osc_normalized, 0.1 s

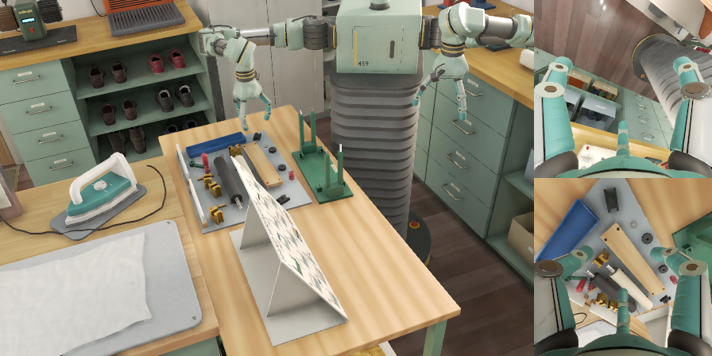R 345 -395 1040, 0 0 -100, 58 81 0, 89, tips 0 -55 147, 44 26 147, -44 26 147. L 400 210 1154, 0 0 -100, 0 -100 0, 142, tips 0 82 147, 71 -41 147, -71 -41 147. Base. Camera 1751 65 1875, -77 -23 -59, -23 97 -9

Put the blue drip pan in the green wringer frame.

[-0.008, -0.140, -0.060, -0.005, -0.003, -0.083, -0.29, 0.000, 0.000, 0.000, 0.000, 0.000, 0.000, 0.000, 0.000, 0.000, 0.000, -0.002, 0.000, 0.000, 0.000, 0.000, -1.00, 0.000, 0.000, 0.000, 0.000, 0.000, 0.000, 0.000, 0.000, 0.000, 0.000, 0.000, 0.000]
